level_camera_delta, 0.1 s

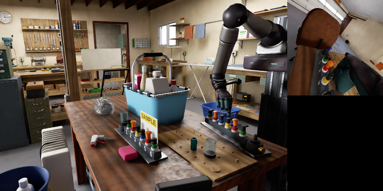R 417 322 927, 3 97 -26, -16 -25 -96, 0, tips 21 44 80, 17 46 124, 6 44 75, -10 40 66, -22 39 60. Base. Camera 435, -1 22 97, 100 3 0

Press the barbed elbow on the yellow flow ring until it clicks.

R500508500t500500500i500500500m500500500r500500500l500500500 B500500500
